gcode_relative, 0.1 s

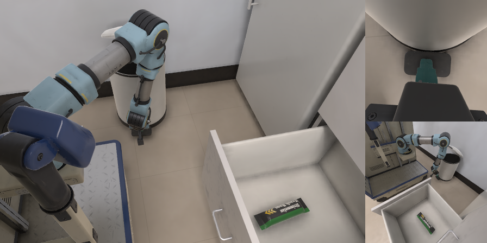R 506 -388 43, 46 -3 -89, -16 -99 -5, 0. Camera -294 -365 1064, 61 -17 -77, -23 -97 3

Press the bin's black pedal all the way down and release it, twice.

G91 G1 X0.1 Y0.0 Z-3.5 A0.0 B0.0 C0.0 S0.5
